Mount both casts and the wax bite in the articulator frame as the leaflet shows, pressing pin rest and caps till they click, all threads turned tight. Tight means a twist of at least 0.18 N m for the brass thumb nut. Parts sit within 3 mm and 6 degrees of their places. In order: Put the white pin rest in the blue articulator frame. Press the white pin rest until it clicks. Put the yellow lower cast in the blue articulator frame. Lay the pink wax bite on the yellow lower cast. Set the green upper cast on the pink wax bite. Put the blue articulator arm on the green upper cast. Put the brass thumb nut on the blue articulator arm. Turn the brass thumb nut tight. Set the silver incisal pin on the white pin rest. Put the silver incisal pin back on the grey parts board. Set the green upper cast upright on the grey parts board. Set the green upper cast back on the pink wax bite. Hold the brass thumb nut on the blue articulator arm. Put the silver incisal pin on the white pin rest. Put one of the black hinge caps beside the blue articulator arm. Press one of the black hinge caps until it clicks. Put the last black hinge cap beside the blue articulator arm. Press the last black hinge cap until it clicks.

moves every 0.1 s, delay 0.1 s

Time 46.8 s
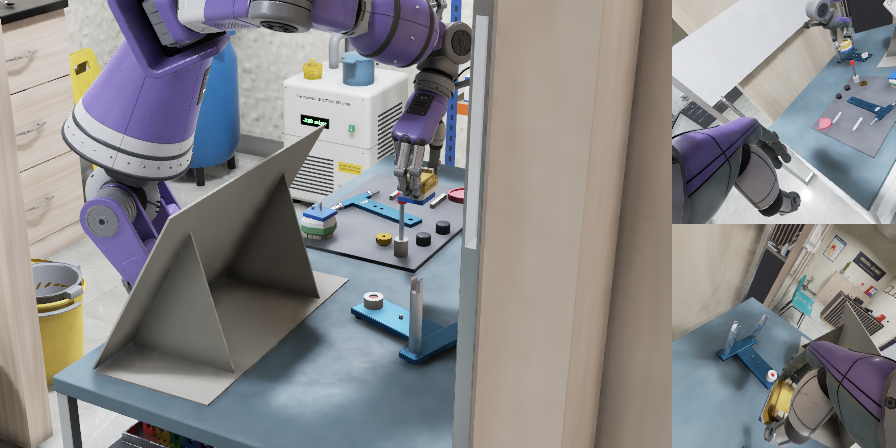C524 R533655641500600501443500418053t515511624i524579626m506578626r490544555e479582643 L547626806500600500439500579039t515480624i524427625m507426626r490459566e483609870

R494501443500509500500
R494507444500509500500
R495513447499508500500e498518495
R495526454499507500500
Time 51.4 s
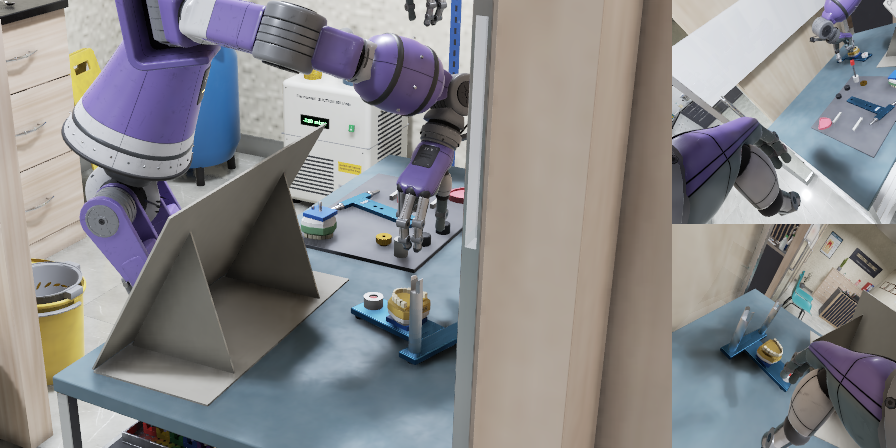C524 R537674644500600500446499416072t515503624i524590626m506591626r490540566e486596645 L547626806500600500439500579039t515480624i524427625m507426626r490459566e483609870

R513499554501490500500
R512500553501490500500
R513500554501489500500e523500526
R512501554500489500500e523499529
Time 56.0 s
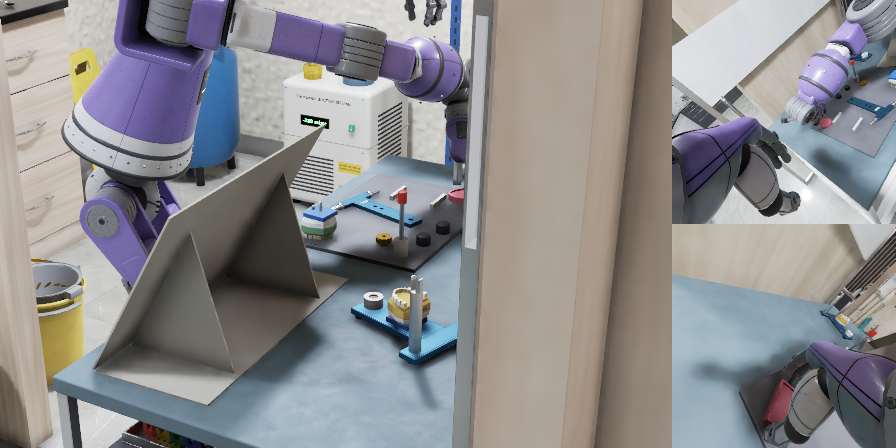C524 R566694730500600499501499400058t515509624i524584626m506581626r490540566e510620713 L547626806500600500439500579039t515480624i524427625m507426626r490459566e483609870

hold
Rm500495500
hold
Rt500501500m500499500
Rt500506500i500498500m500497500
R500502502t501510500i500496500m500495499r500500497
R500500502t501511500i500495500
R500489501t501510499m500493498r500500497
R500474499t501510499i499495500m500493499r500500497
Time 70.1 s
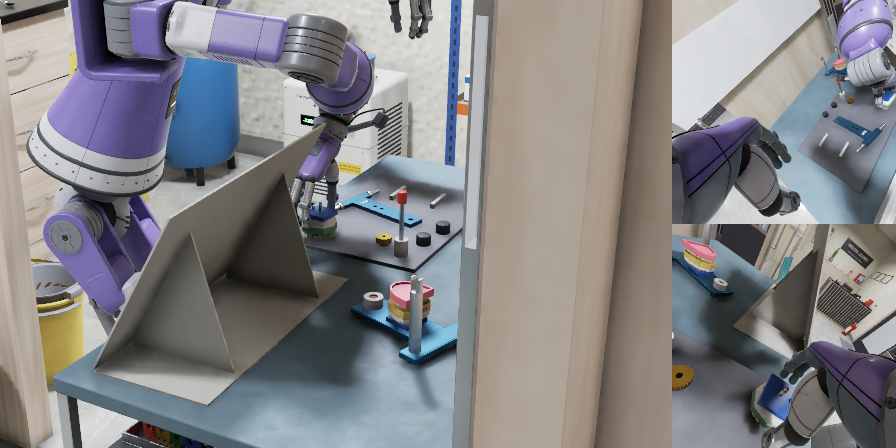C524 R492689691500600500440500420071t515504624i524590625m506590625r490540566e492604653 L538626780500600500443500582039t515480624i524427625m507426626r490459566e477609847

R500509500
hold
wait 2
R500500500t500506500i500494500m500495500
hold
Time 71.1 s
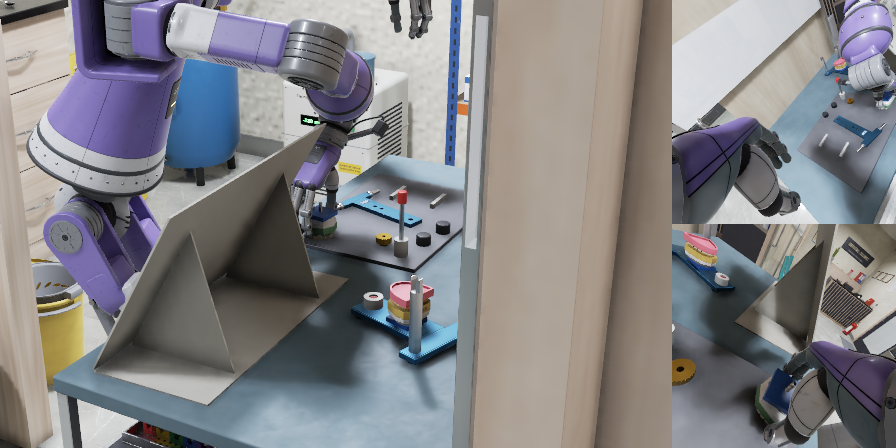C524 R492691691500600500440500420057t515511624i524582625m506583625r490540566e492606653 L538626780500600500443500582039t515480624i524427625m507426626r490459566e477609847

Rt499500500i500499500m501500500
Rt500505500i499498500m500498500
Rt500512499i499495500m500495499r500500497
Rt501516499i499493500m500493499
R500493500r500500497
R500480500t501515498i500492499m500492498r500500497
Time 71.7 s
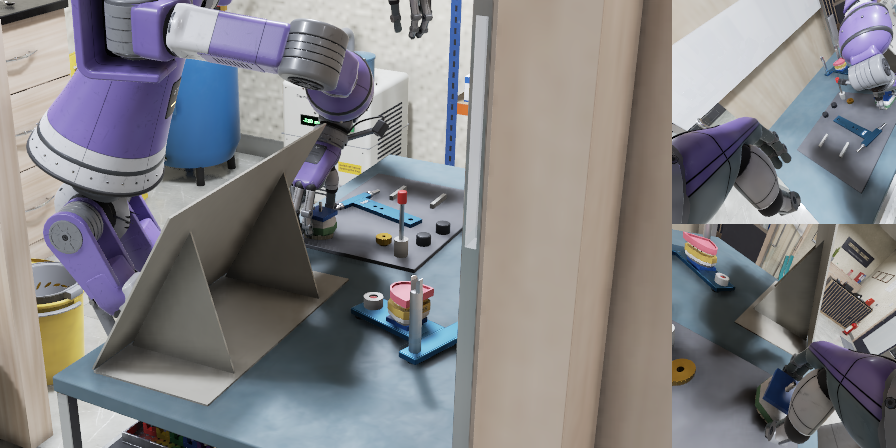C524 R493691691500600500440500420053t515513624i524581626m506582625r490540563e492605653 L538626780500600500443500582039t515480624i524427625m507426626r490459566e477609847

R503464500500502500500
R508453499500506500500r500500497e495470490
R519451497500513500500m500492499r500500497e495470493
R533456495500523500500e495476494
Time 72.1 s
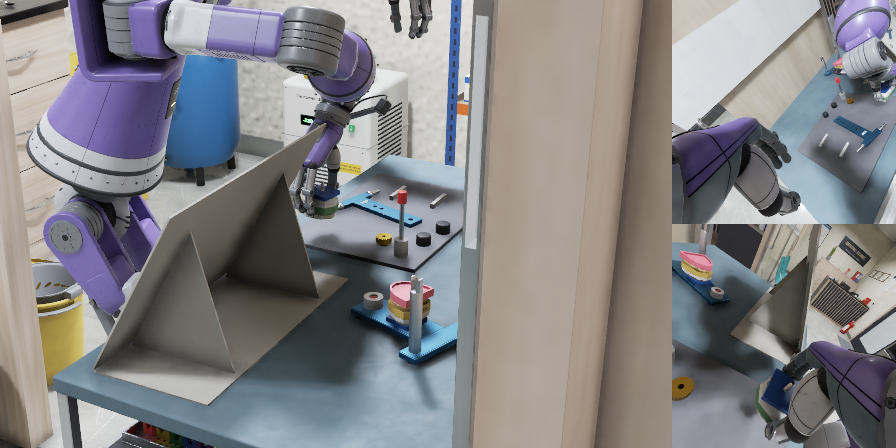C524 R495676691500600500436500423053t515513624i524580625m506581625r490540560e490595650 L538626780500600500443500582039t515480624i524427625m507426626r490459566e477609847

R543463493500530501500r500501497e497486497
R546466492500533500500e499491500
R544471489500533500500e500493502
R539476486500533500500r500501499e500496501
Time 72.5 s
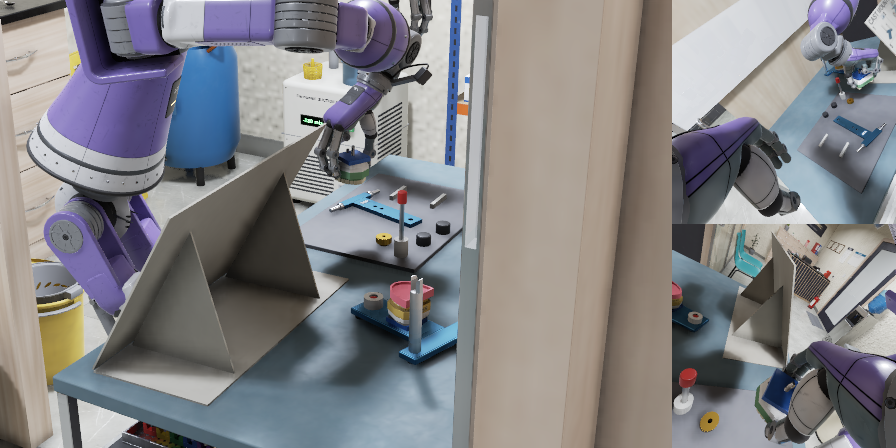C524 R511660688500600500410500456053t515513624i524580625m506581625r490541557e489590649 L538626780500600500443500582039t515480624i524427625m507426626r490459566e477609847

R534482480500534499500e499498498
R528487476500534499500
R524491472499534499500
R519496470499533500500
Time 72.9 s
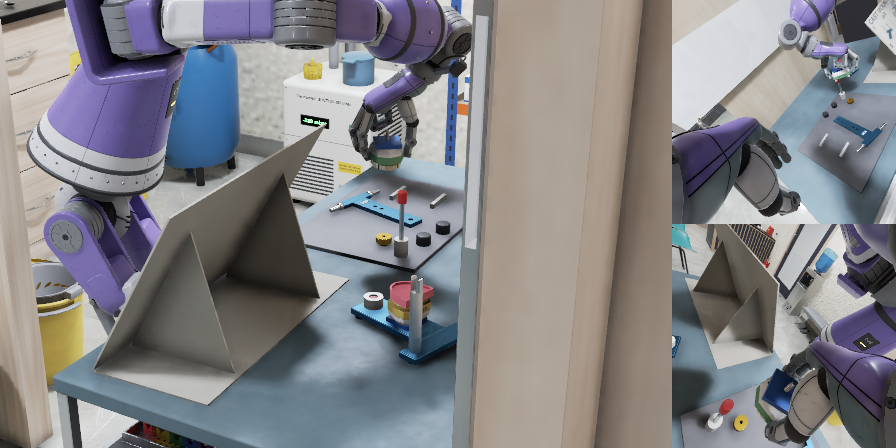C524 R523654680500600501400500497053t515513624i524580625m506581625r490542556e489590648 L538626780500600500443500582039t515480624i524427625m507426626r490459566e477609847

R517497469500533500500
R516498467500533500500e493502488
R515499466500533499500
R514499466499533499500
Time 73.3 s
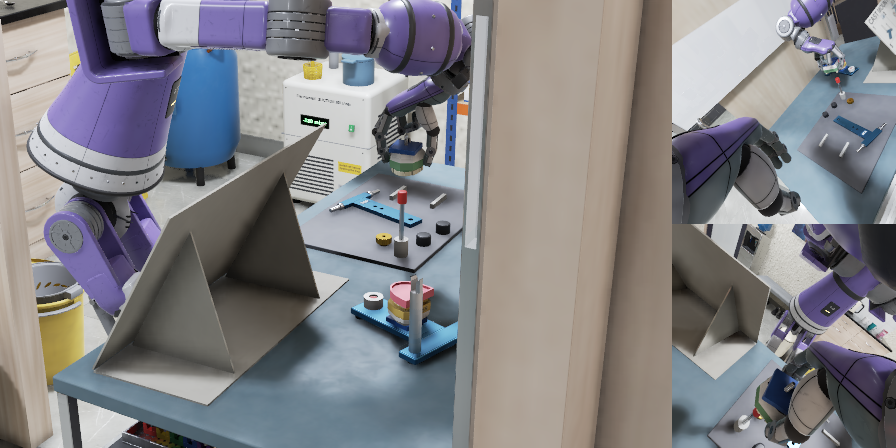C524 R531653666499600500412499548053t515513624i524580625m506581625r490542556e486593643 L538626780500600500443500582039t515480624i524427625m507426626r490459566e477609847

R512499465500534500500
R510501466500533500500
R507502464500533499500
R505502463499534499500e483501477
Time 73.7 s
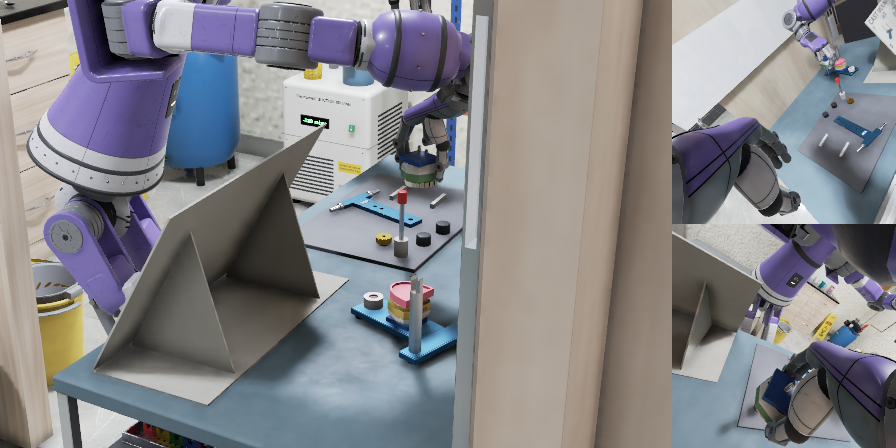C524 R536653652499600500444499583053t515513624i524580625m506581625r490542556e481596636 L538626780500600500443500582039t515480624i524427625m507426626r490459566e477609847

R502502462500534500500e479498477
R499503461500534500500
R496505461500533500500t502515498i499493499r500501500
R493506460500533499500
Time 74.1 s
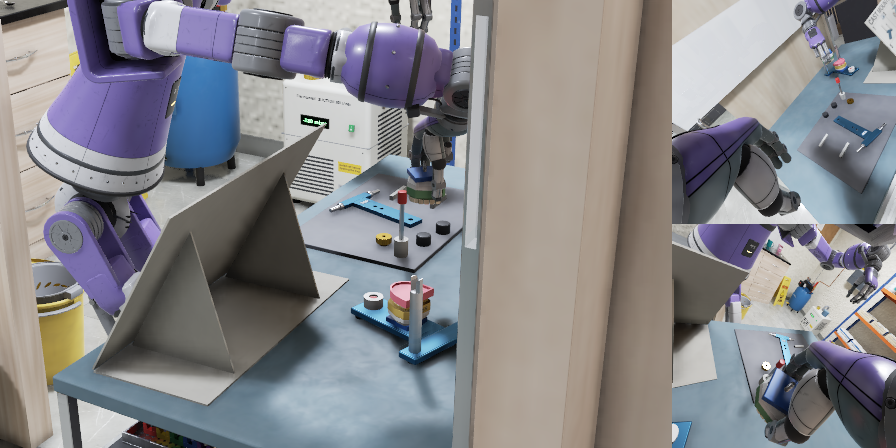C524 R536654636499600500489500599053t515513624i524580625m506581625r490542556e471596626 L538626780500600500443500582039t515480624i524427625m507426626r490459566e477609847

R491506460500533499500
R491506460500533500500
R491507460500534500500e466499479
R491508460500533500500e467497483
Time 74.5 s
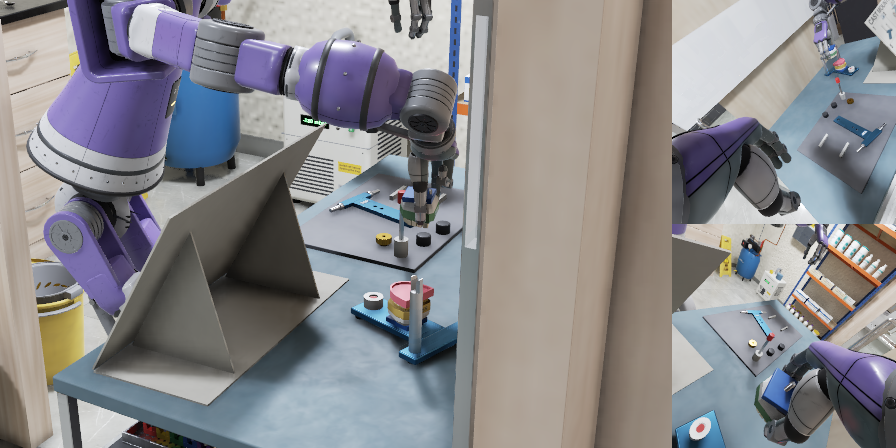C524 R533656621500600500531500595053t516513624i524580625m506581625r490543556e460597618 L538626780500600500443500582039t515480624i524427625m507426626r490459566e477609847

R491515463500530499500
R492529469500526500500
R494537478499518500500
R498532490499508500500
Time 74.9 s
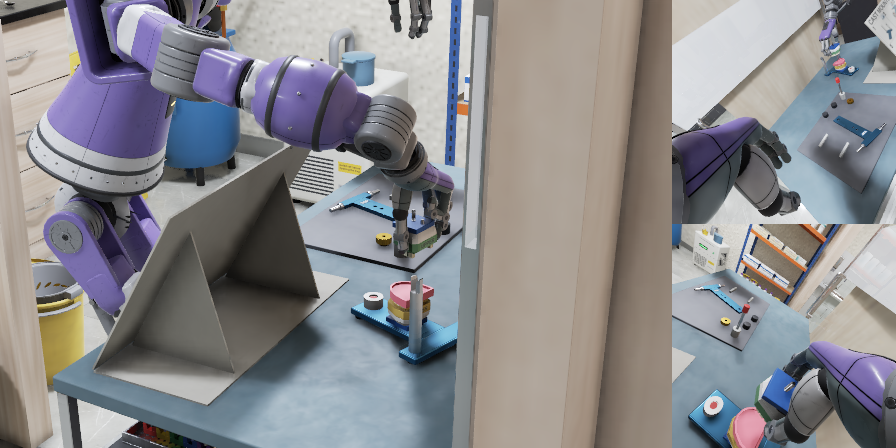C524 R528666606499600501570500571053t516513624i524580625m506581625r490543556e449600612 L538626780500600500443500582039t515480624i524427625m507426626r490459566e477609847

R500522498
R500510501
hold
Rt499515498
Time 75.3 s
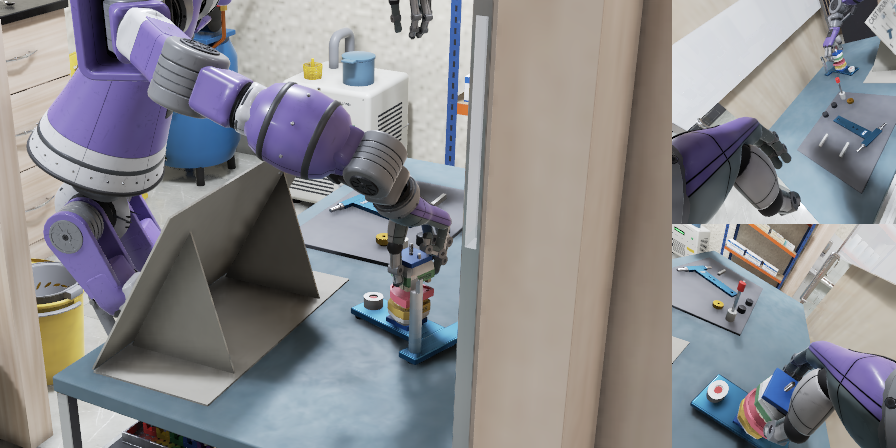C524 R528673604500600500573500568053t516513624i524580625m506581625r490543556e449603612 L538626780500600500443500582039t515480624i524427625m507426626r490459566e477609847

hold
R499501500
R498504500501499500500
R497508500
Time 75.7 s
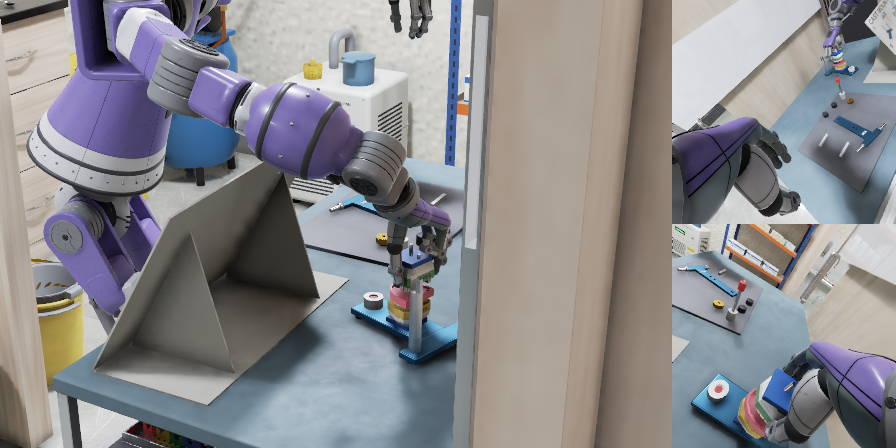C524 R528673604500600500573500568053t515513624i524580625m506581625r490543556e449603612 L538626780500600500443500582039t515480624i524427625m507426626r490459566e477609847

R498509501
R499508501
R500504500500499500500
R500501500
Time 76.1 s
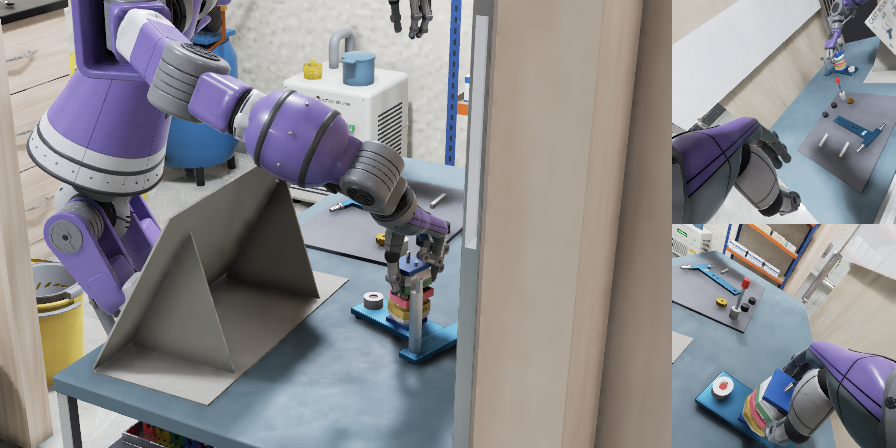C524 R527677604500600501572500569053t515513624i524580625m506581625r490543556e449604612 L538626780500600500443500582039t515480624i524427625m507426626r490459566e477609847

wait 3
Rt500508500i500496500m500496500
Rt501500500i500499500m500499500
Rt500499500i500501500m500501500
Rt500499500i500502500m500502500
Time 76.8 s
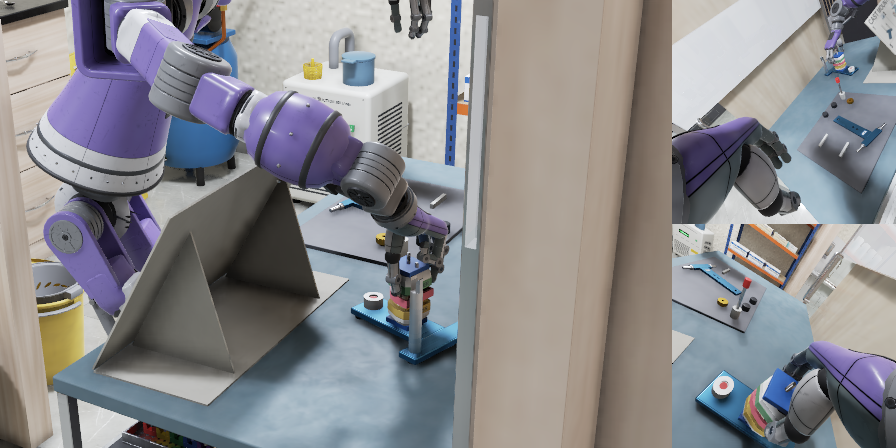C524 R527677604500600501572500570054t515511624i524580625m506581626r490543556e450604613 L538626780500600500443500582039t515480624i524427625m507426626r490459566e477609847

Rt500498500i500503500m500503500
Rt500498500i500503500m500503500
Rt500495500i500506500m500505500r500498504
Rr500499505
Rr500499505
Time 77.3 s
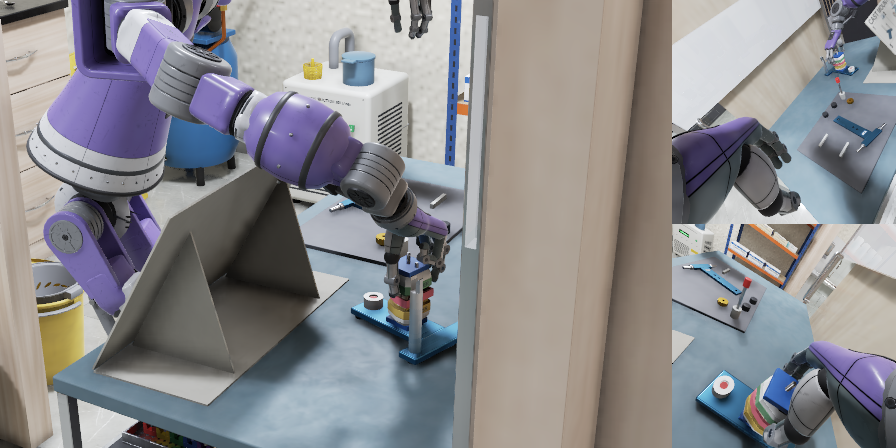C524 R527677604500600501572500570065t515507624i524587625m506587626r490542559e450605613 L538626780500600500443500582039t515480624i524427625m507426626r490459566e477609847

Rr500499505
R500494500r500499505
R500482500i499500500r500499504
R500467502500498500500
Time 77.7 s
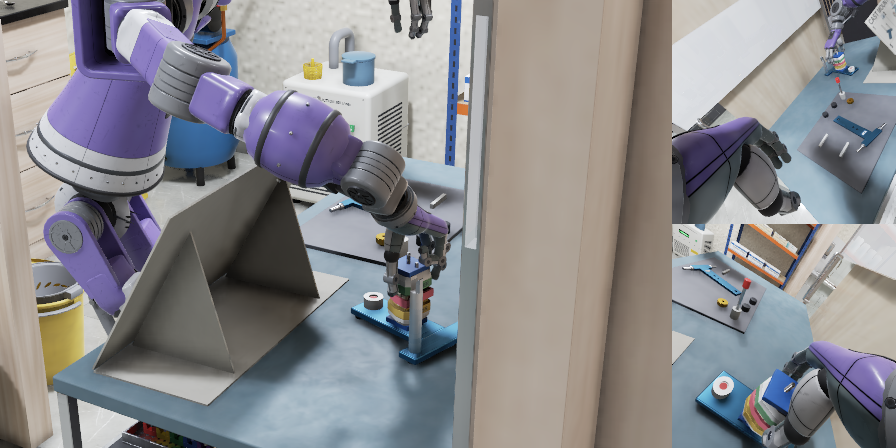C524 R527674604500600501572500570067t515506624i524588625m506588625r490541565e449603612 L538626780500600500443500582039t515480624i524427625m507426626r490459566e477609847

R499455506500495500500
R497460519500486500500
R495475537500472500500
R494490551500461501500
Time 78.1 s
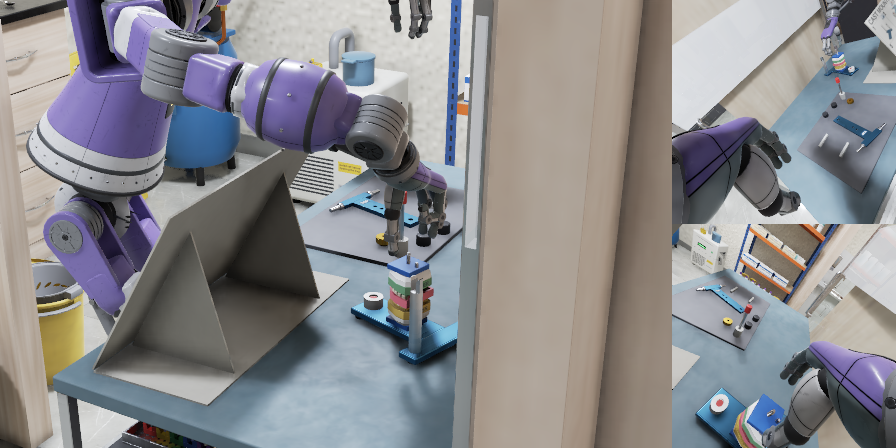C524 R526659612500600500556500583067t515505624i523588625m506588625r490540566e447598612 L538626780500600500443500582039t515480624i524427625m507426626r490459566e477609847

R494498556500457501500e523496511
R493500557500456500500e525497512
R492500558500455500500e528496515
R492501557500457501500e529498517
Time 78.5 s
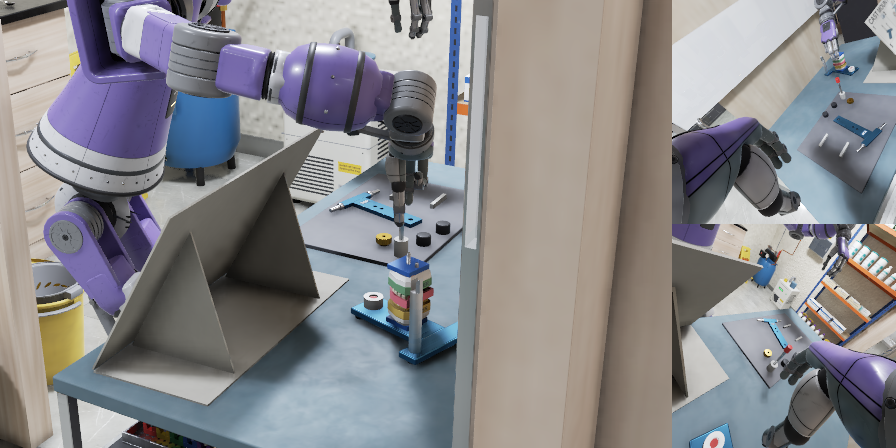C524 R524658635500600499498501600067t515506624i523588625m506588625r490540566e457597616 L538626780500600500443500582039t515480624i524427625m507426626r490459566e477609847

R493500557500457501500e530498520
R492501557500456501500e532499523
R493499556501457500500e534496527
R492501556501457501500e533498530
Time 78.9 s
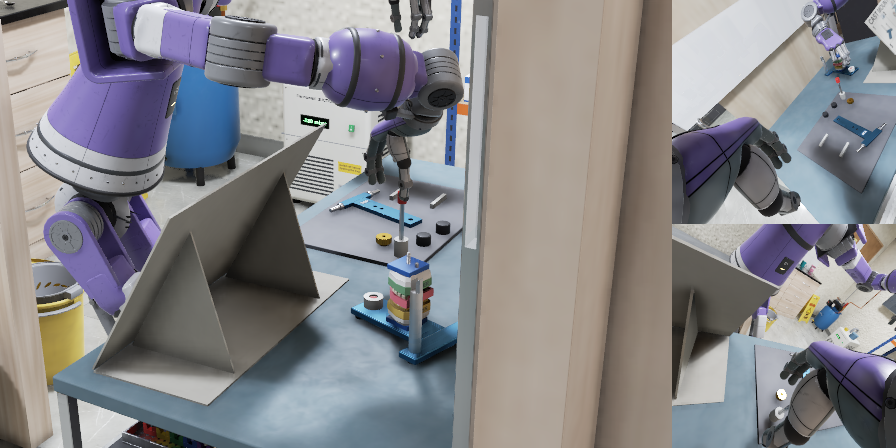C524 R521658658500600499441501581067t515505624i523588625m506588625r490540566e470596625 L538626780500600500443500582039t515480624i524427625m507426626r490459566e477609847

R492500557500456500500e535497535
R493500556500457500500e533497538
R493499557500457500500e533497543
R492500557500457501500e531499547
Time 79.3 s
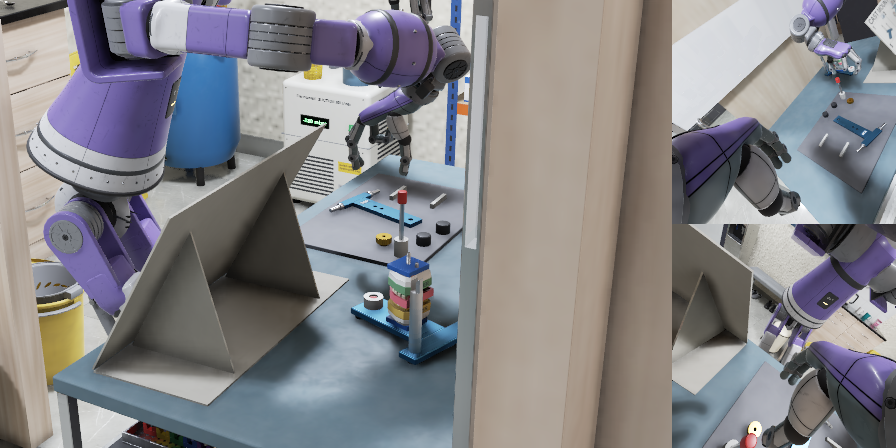C524 R519659681500600500405500532067t515505624i523588625m506588625r490540566e484595640 L538626780500600500443500582039t515480624i524427625m507426626r490459566e477609847

R492500557500456500500e528498551
R492501557500456500500e525498555
R492502556500458500500e520499556
R493509554500460500500e516504556
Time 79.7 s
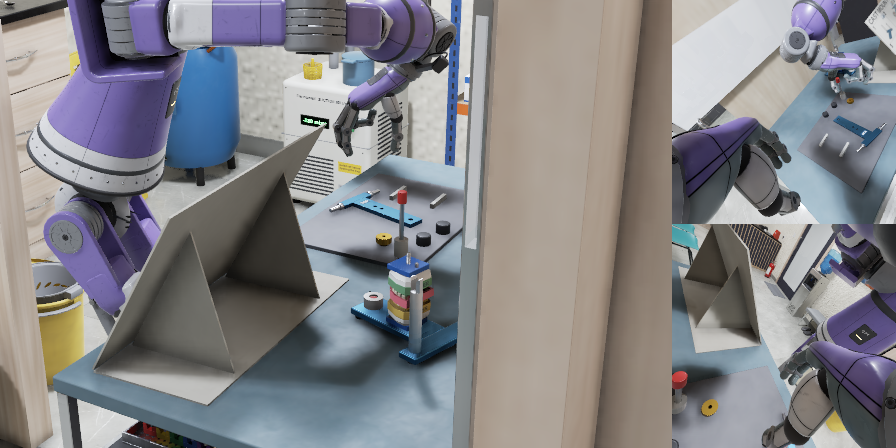C524 R516659704500600500404500471067t515505624i523588625m506588625r490540566e495594661 L538626780500600500443500582039t515480624i524427625m507426626r490459566e477609847

R493519550500461500500e512509555
R494532540500469501500e507517547
R496541529500478500500e503528535
R498542516501488499500e500537518
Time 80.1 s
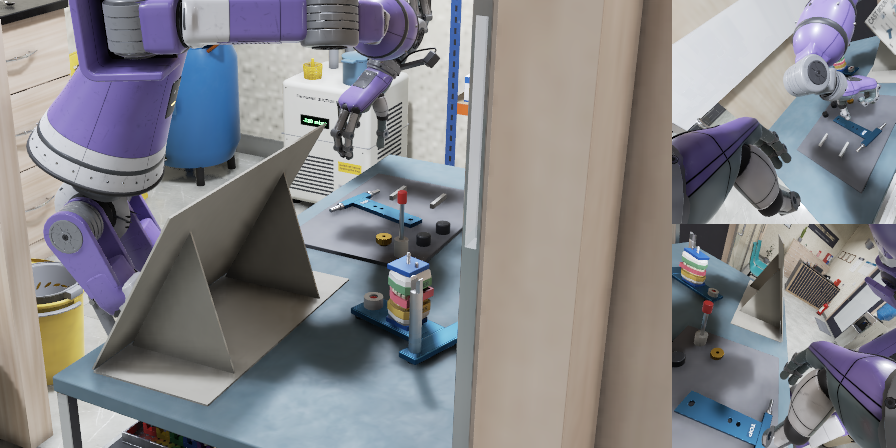C524 R514670721500600499427499432067t515505624i523588625m506588625r490540566e498601681 L538626780500600500443500582039t515480624i524427625m507426626r490459566e477609847

R499535506e499536506
R500521501500499500500e498524500
R500509499500500500500
R500502500
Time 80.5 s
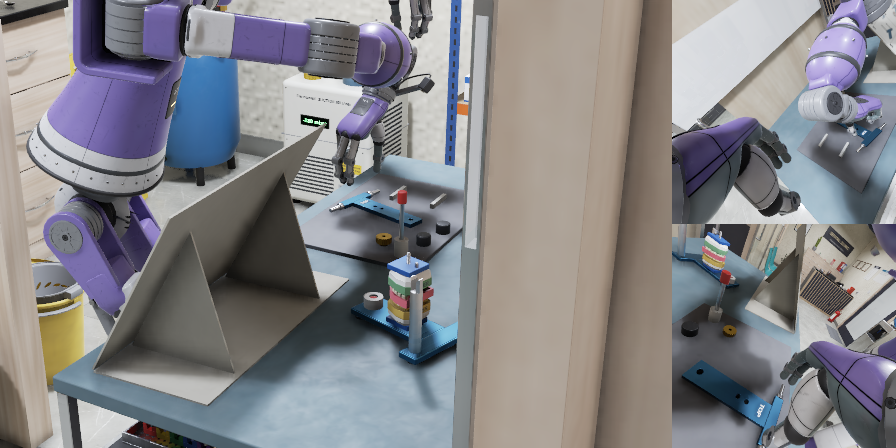C524 R514680723499600500430499428067t515505624i523588625m506588625r490540566e498611682 L538626780500600500443500582039t515480624i524427625m507426626r490459566e477609847

hold
hold
R504508496t500506500i500495500m500494500e498509498
R508517492t500510500m500490500e496519497
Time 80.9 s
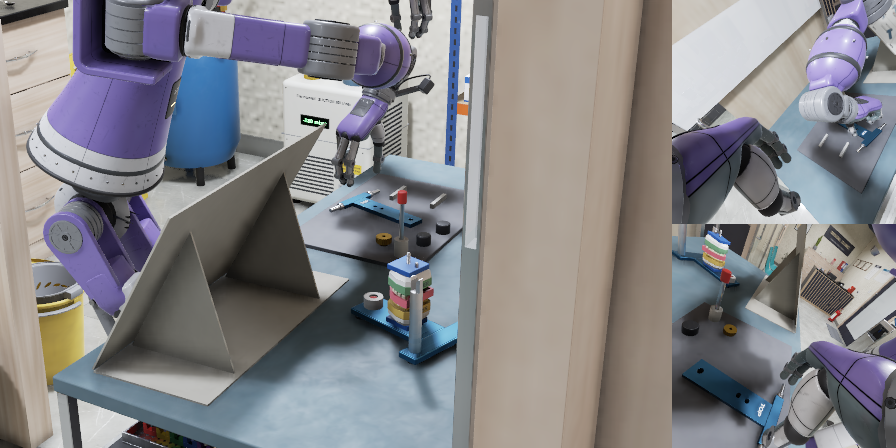C524 R514681723500600500430500428066t515506624i523587625m506587626r490540566e498612682 L538626780500600500443500582039t515480624i524427625m507426626r490459566e477609847

R511524488t500505500i500495500m500495500e494526497
R511526488t500504500i500495500m500495500e494524498
R508524492t500503500i500495500e496518501
R505520496i500498500m500497499e496515502
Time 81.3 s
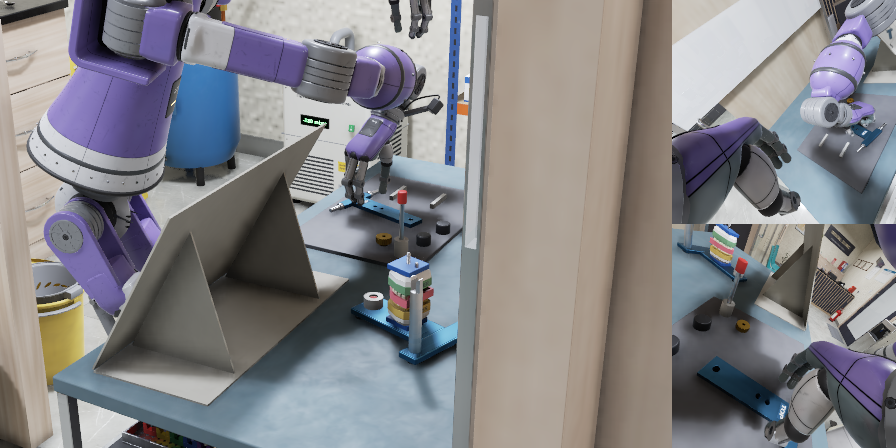C524 R518691718499600500430500428051t515514624i523580625m506579626r490540566e496622682 L538626780500600500443500582039t515480624i524427625m507426626r490459566e477609847

R502511499t501518497i500492499m500490497r500500498
Rt500502500i500499500m500498500r500500501
Rt501515497i500491499m500494499r500500499
Rt499492501i500502501m500505502r500500501
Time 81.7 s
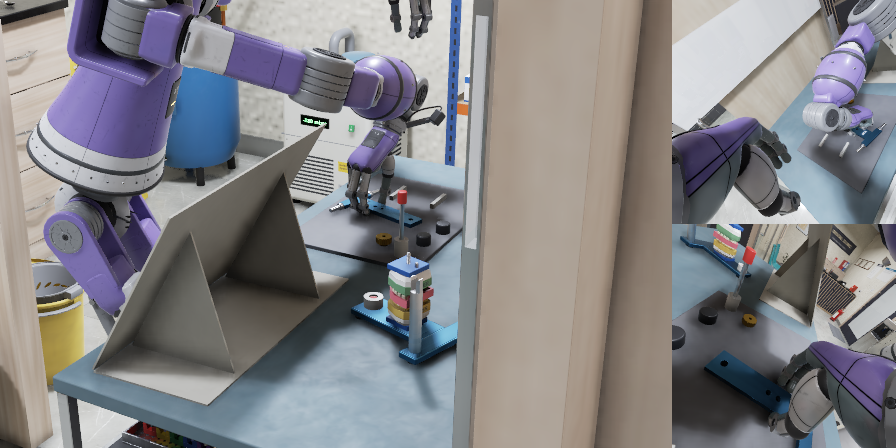C524 R519694718500600500430500428037t516523624i523576625m506574625r490540566e495624682 L538626780500600500443500582039t515480624i524427625m507426626r490459566e477609847

Rt499495501i500499501m500499501
R500501500t499494501i500496500m500497501
Ri500495500
Ri500494500m500495500
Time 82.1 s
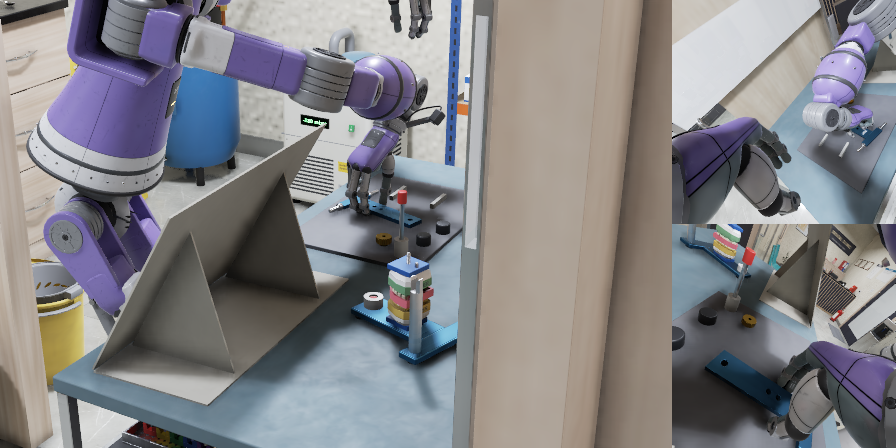C524 R518694718500600500430500428040t515518624i523572625m506573626r490540566e495624682 L538626780500600500443500582039t515480624i524427625m507426626r490459566e477609847

Ri500495500m500494500
Ri500501500
Rm500494499
Rm500494499
Rm500494499
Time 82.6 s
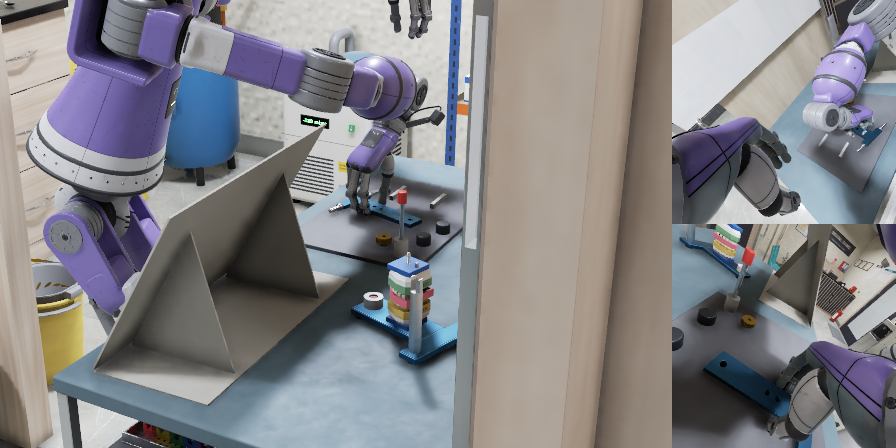C524 R518694718499600500430499428037t515518624i523571625m507570626r490540566e495624682 L538626780500600500443500582039t515480624i524427625m507426626r490459566e477609847

Rt500504500i500497500m500498500
Rt501512498i500493499m499495498r500500498
Rt502520496i499489498m499491497r500500497
R501500501t502519495i499489497m499490496
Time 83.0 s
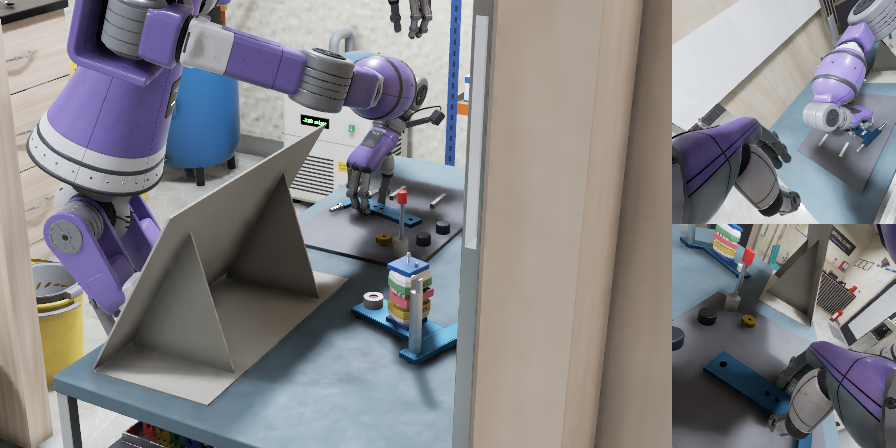C524 R518694718500600500430499428030t515524624i524569625m506568625r490541564e495624682 L538626780500600500443500582039t515480624i524427625m507426626r490459566e477609847

R501489501t501519495i499488497m500488496r500500497
R501474501r500500497e506477495
R501457500e509458493
R500448498500501500500i499490498r500500497e509449494
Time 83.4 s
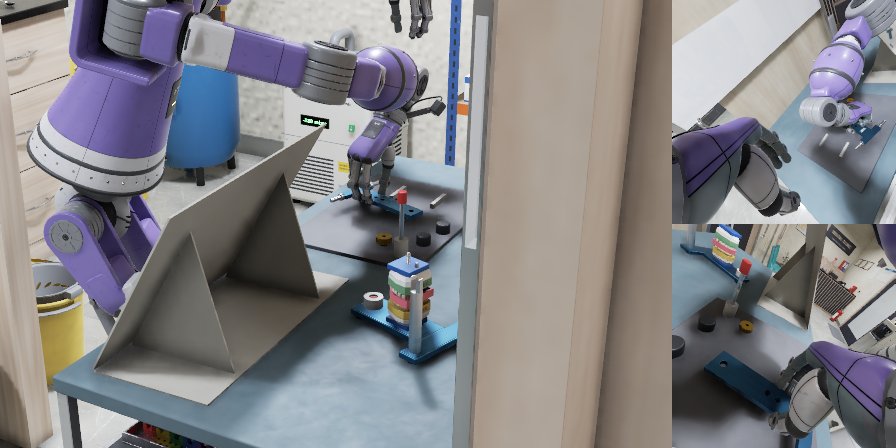C524 R519684718500600500430500428029t515524624i524568625m507567625r490541561e497616680 L538626780500600500443500582039t515480624i524427625m507426626r490459566e477609847

R503445493500505500500e505454489
R506445486500510500500e502458485
R512451475500517501500r500501498e499464480
R516458467500524501500e496473475
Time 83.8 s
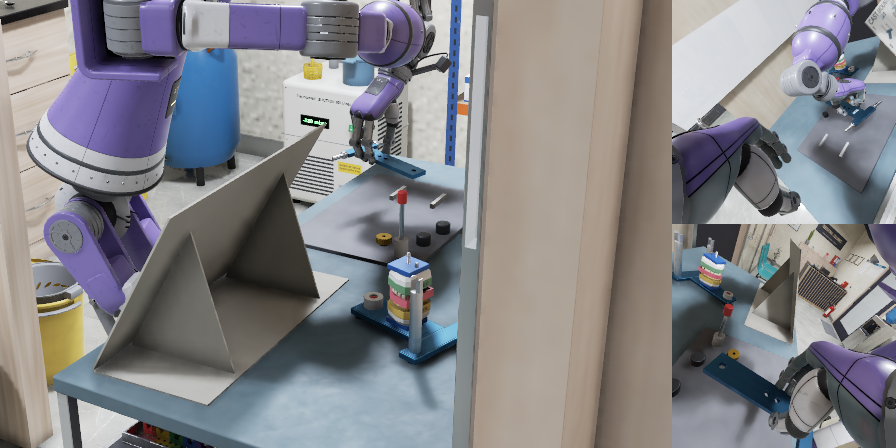C524 R521663713501600500422500438029t515524624i524567625m507567625r490541558e498598674 L538626780500600500443500582039t515480624i524427625m507426626r490459566e477609847

R519465460500529501500e494483471
R519472457500531500500r500501499e494489472
R518479457500533500500e493496472
R515483458500533500500e492500472
